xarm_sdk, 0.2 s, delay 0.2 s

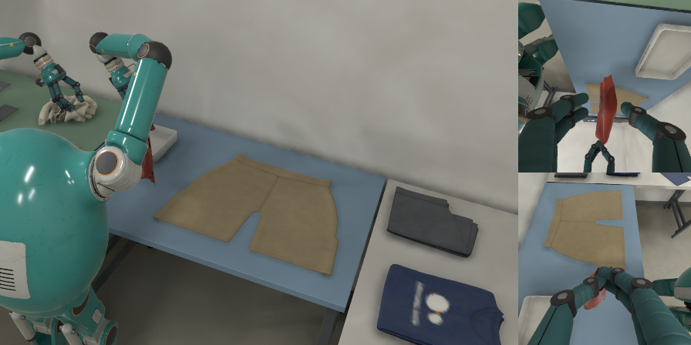R 424 -130 1149, -6 -57 -82, -100 5 4, 0, tips 0 -6 147, 12 0 146, -12 6 149. L 449 127 1099, -8 -64 -77, 100 -9 -3, 45, tips 0 32 145, 12 -30 147, -12 -31 147. Base. Camera -1027 -789 2093, 79 14 -60, 23 -97 9
right.set_servo_cartesian([424.1, -130.2, 1149.3, 176.9, -34.9, -91.0])
right.set_gripper_position(0)
right.move_thumb(0.0, -5.8, 146.5)
right.move_index(11.5, -0.2, 146.4)
right.move_middle(-11.5, 5.8, 148.9)
left.set_servo_cartesian([449.5, 127.1, 1099.4, -178.0, 39.9, 86.3])
left.set_gripper_position(303)
left.move_thumb(0.0, 31.6, 145.4)
left.move_index(11.5, -30.4, 146.7)
left.move_middle(-11.5, -30.7, 146.5)
base.move(0.0, 0.0, 0.0)

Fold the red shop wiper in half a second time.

right.set_servo_cartesian([424.3, -130.0, 1149.3, 176.9, -34.9, -91.0])
right.move_thumb(0.0, 10.7, 138.2)
right.move_index(11.5, -9.5, 141.6)
right.move_middle(-11.5, -10.0, 141.3)
left.set_servo_cartesian([449.6, 127.0, 1099.2, -178.0, 39.9, 86.3])
left.set_gripper_position(305)
left.move_thumb(0.0, 32.0, 145.4)
left.move_index(11.5, -30.6, 146.5)
left.move_middle(-11.5, -30.8, 146.4)
base.move(0.0, -0.1, 0.0)
